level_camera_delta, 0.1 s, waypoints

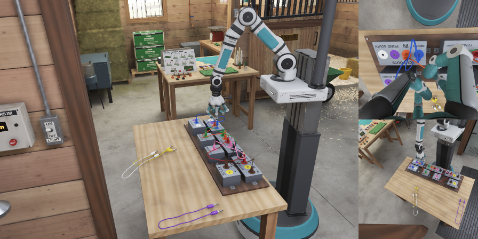R 213 749 1650, 3 100 4, -68 5 -73, 48, tips 0 28 100, 26 -9 108, 20 28 147, -20 28 147, -26 -8 109. Base. Camera 891, -2 42 91, 100 5 0

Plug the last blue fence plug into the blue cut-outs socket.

R500498501496501503499t500500500i500500500m500500500r500500500l500500500 B500500500
